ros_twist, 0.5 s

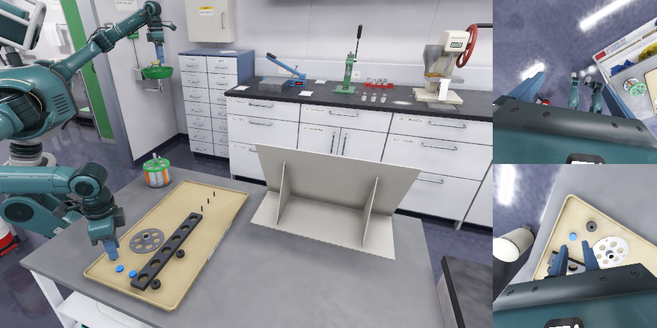R 258 -617 75, 0 0 -100, 5 100 0, 27. L 530 233 405, 0 0 -100, 0 -100 0, 110. Base. Camera 388 -1202 592, 33 81 -49, 92 -38 -2

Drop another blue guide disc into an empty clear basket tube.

right_twist: {linear: {x: -0.002, y: -0.005, z: -0.036}, angular: {x: 0.00, y: 0.00, z: 0.00}}
right_gripper: {position: 0.027}
left_twist: {linear: {x: 0.000, y: 0.000, z: 0.000}, angular: {x: 0.00, y: 0.00, z: 0.00}}
left_gripper: {position: 0.110}
cmd_vel: {linear: {x: 0.000, y: 0.000}, angular: {z: 0.000}}
